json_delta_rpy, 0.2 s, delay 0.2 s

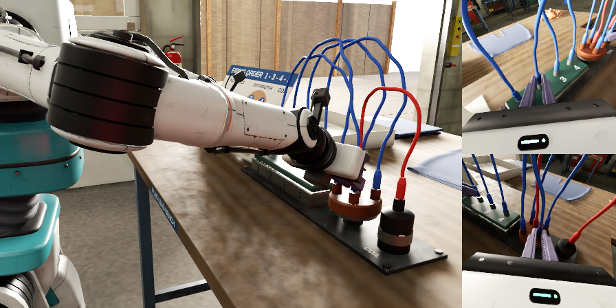R 626 -246 112, 73 43 -53, 51 -86 0, 13. L 631 62 105, 75 -42 -52, -49 -87 -1, 13. Base. Camera 190 -866 380, 28 92 -28, 96 -30 0

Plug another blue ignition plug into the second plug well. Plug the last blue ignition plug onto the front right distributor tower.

{"right": {"position": {"x": 0.4, "y": 0.2, "z": -0.1}, "rotation": {"roll": -0.9, "pitch": 1.4, "yaw": 0.0}, "grip": 0.00}, "left": {"position": {"x": 0.5, "y": -0.2, "z": -0.1}, "rotation": {"roll": 0.7, "pitch": 1.5, "yaw": 0.0}, "grip": 0.00}}
